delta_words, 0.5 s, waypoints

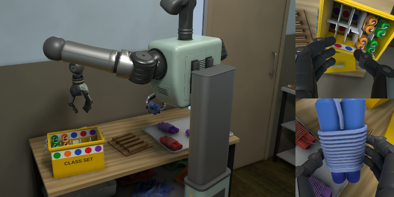R 33 762 1882, -44 70 -57, -90 -37 23, 68, tips 0 -44 145, 23 41 147, 0 41 146, -23 41 147. L -355 625 1536, 1 100 2, -86 2 -51, 33, tips 0 26 145, 23 -25 147, 0 -25 147, -23 -25 147. Base. Camera 963, 0 35 94, 100 1 0

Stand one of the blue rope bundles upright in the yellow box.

R left 116 up 60 near 96 tipnear 33 cw 11 tipleft 3 close 15t500532493i500482497m500481498r500481498 L right 124 up 66 away 120 tipnear 1 ccw 13 open 1t500500500i500500500m500500500r500500500 B500500500
